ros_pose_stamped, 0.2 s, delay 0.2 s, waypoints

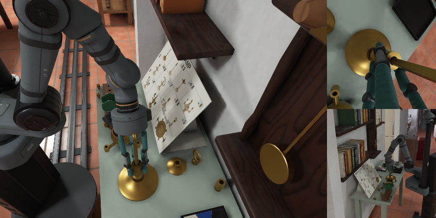R 489 18 89, 24 -42 -87, 42 -77 49, 37. Base. Camera 617 -273 726, -13 65 -75, 97 25 5
pose: {position: {x: 0.4894, y: 0.0182, z: 0.0885}, orientation: {x: 0.938, y: 0.240, z: 0.066, w: 0.242}}
gripper: {position: 0.0369}
base: {forward: 0.0000, left: 0.0000, turn_left: 0.000}

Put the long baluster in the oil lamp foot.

pose: {position: {x: 0.4885, y: 0.0177, z: 0.0855}, orientation: {x: 0.935, y: 0.245, z: 0.067, w: 0.247}}
gripper: {position: 0.0265}
base: {forward: -0.0001, left: 0.0003, turn_left: 0.000}
